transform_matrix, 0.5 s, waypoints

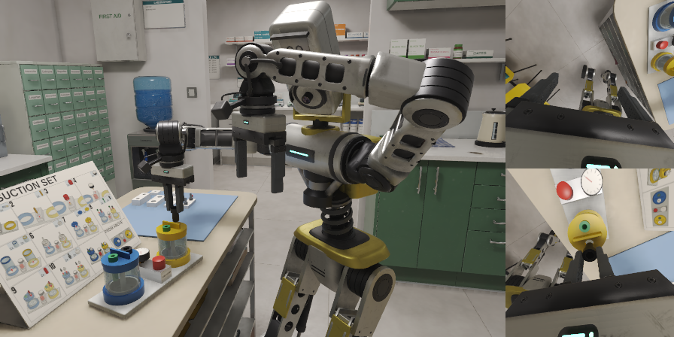R 396 -190 167, 0 0 -100, 51 -86 0, 24. L 361 182 333, 0 0 -100, 0 -100 0, 110. Base. Camera 715 728 520, -51 -82 -25, -85 53 -1
right matrix: 0.861 0.508 -0.005 0.396 0.508 -0.861 0.002 -0.190 -0.003 -0.004 -1.000 0.167; gripper: 0.024
left matrix: 1.000 0.000 0.000 0.361 0.000 -1.000 0.001 0.182 0.000 -0.001 -1.000 0.333; gripper: 0.110
base: 0.000 0.000 0.000

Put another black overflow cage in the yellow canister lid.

right matrix: 0.861 0.509 -0.003 0.396 0.509 -0.861 0.003 -0.189 -0.001 -0.004 -1.000 0.161; gripper: 0.000
left matrix: 1.000 0.000 0.000 0.360 0.000 -1.000 0.000 0.182 0.000 0.000 -1.000 0.333
